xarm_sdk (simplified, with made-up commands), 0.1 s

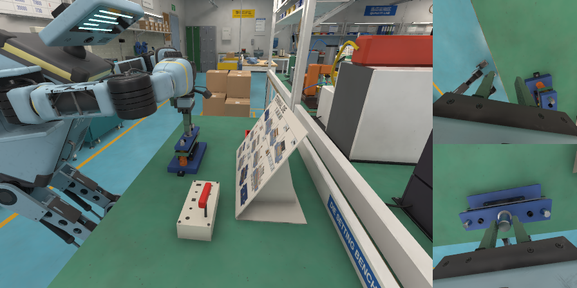R 511 -79 142, 0 1 -100, -20 -98 -1, 32. L 463 182 166, 0 -1 -100, 71 -71 1, 45. Base. Camera 506 -919 449, 13 90 -42, 99 -14 0
right.set_servo_cartesian([511.2, -79.3, 142.5, -179.3, 0.0, -11.3])
right.set_gripper_position(247)
left.set_servo_cartesian([463.2, 181.6, 166.0, 179.7, 0.4, 45.0])
left.set_gripper_position(346)
base.move(0.0, 0.0, 0.0)

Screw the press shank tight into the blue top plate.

right.set_servo_cartesian([511.3, -79.2, 142.1, -179.5, -0.6, 15.8])
left.set_servo_cartesian([463.1, 181.7, 166.7, 179.6, 0.4, 45.0])
